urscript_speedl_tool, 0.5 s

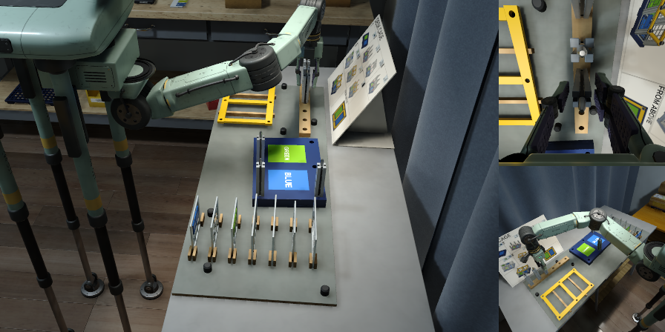R 191 835 1505, 0 100 0, 100 0 -8, 38. Base. Camera 1767, 0 62 78, 100 0 0

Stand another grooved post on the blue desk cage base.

speedl(in_tool([0.000, 0.000, 0.002, 0.00, 0.00, 0.00]), a=5)
rq_move(228)
set_base([0.000, 0.000, 0.000])
